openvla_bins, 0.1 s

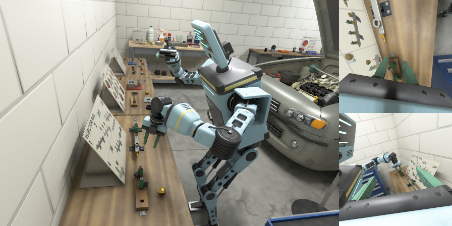R -20 -348 1323, -11 53 -84, -99 -11 6, 110. L -90 143 983, -27 87 41, 94 34 -10, 39. Base. Camera 729, 8 -89 -45

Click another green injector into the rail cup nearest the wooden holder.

128 128 128 128 128 128 255 126 137 116 122 157 136 90 128 128 128
